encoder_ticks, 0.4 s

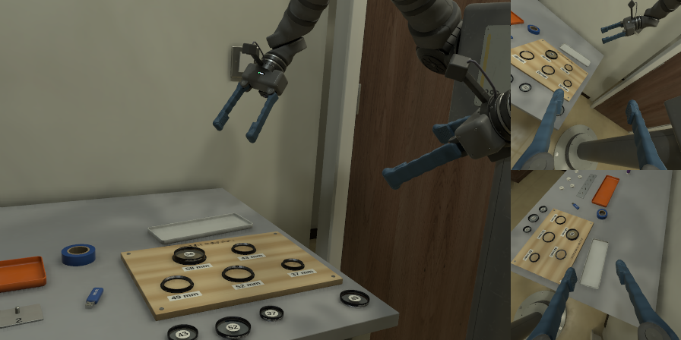R joints 128 -11 129 126 -48 -80 56, 498 -403 228, 59 17 -79, 46 -88 15, 80. L joints 30 42 -21 124 -107 92 -35, 416 76 268, -1 -87 -49, -89 -22 41, 124. Camera 1009 641 429, -46 -85 -25, -88 47 5
3502,1920,3515,3486,1500,1136,2690,80,2394,2526,1810,3456,834,3093,1648,124

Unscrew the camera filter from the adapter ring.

3405,1795,3624,3289,1331,1369,2894,80,2393,2525,1811,3456,835,3092,1648,124
